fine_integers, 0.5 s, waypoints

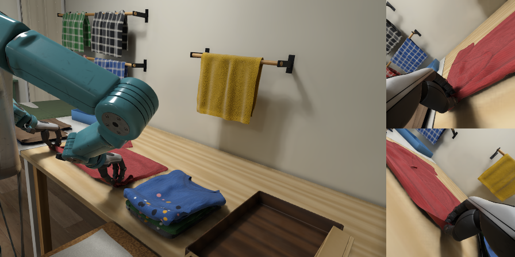R 368 -205 25, 23 5 -97, 95 21 24, 0, tips 16 43 122, 21 56 125, 4 56 124. L 364 206 25, 23 5 -97, -95 -21 -24, 0, tips 15 -41 123, 21 -55 124, 5 -55 124. Base. Camera -101 -885 462, 76 59 -28, 63 -77 8
36830,-20529,2465,18591,23248,2787,0,1606,4289,12210,2135,5634,12465,391,5608,12364,36365,20624,2463,-22981,18465,-2243,0,1504,-4113,12269,2061,-5472,12430,466,-5491,12409,0,0,0

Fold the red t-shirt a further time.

36321,-20542,2622,19021,23749,1861,1999,1487,2910,12458,2097,6380,12535,389,6318,12497,35810,20631,2608,-23527,18915,-1406,1946,1533,-3058,12483,2098,-6223,12542,406,-6230,12533,2,15,-4
